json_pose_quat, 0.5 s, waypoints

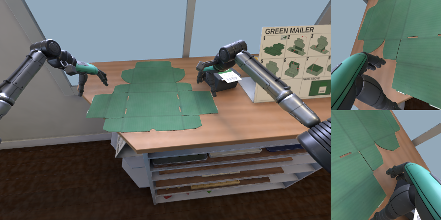R 657 -182 53, -4 -14 -99, 92 38 -9, 96, tips 15 -12 123, 21 106 124, 4 106 125, -13 107 122, -28 104 102. L 644 310 57, 1 13 -99, -73 67 8, 96, tips 15 12 123, 21 -106 124, 4 -106 125, -12 -107 122, -28 -104 102. Base. Head 0 42. Camera 118 0 475, 69 0 -73, 0 -100 0
{"right": {"position": [0.657, -0.182, 0.053], "rotation": [0.025, 0.552, 0.830, -0.069], "gripper": 0.096, "thumb": [0.015, -0.012, 0.123], "index": [0.021, 0.106, 0.124], "middle": [0.004, 0.106, 0.125], "ring": [-0.013, 0.107, 0.122], "little": [-0.028, 0.104, 0.102]}, "left": {"position": [0.644, 0.310, 0.057], "rotation": [0.031, -0.400, 0.914, 0.059], "gripper": 0.096, "thumb": [0.015, 0.012, 0.123], "index": [0.021, -0.106, 0.124], "middle": [0.004, -0.106, 0.125], "ring": [-0.012, -0.107, 0.122], "little": [-0.028, -0.104, 0.102]}, "base": [0.000, 0.000, 0.000], "head": [-0.001, 0.733]}

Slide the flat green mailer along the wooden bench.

{"right": {"position": [0.656, -0.181, 0.024], "rotation": [0.025, 0.553, 0.830, -0.068]}, "left": {"position": [0.643, 0.312, 0.028]}, "head": [-0.002, 0.731]}
